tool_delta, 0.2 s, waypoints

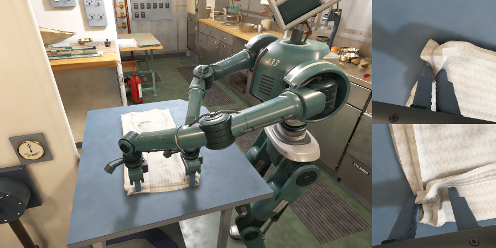R 16 655 655, 1 100 1, -28 0 96, 41. L -181 650 607, 0 100 1, -29 -1 96, 7. Base. Camera 1490, 0 52 85, 100 0 0

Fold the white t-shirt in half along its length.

R499502504501500500496 L500500500500500500499 B500500500
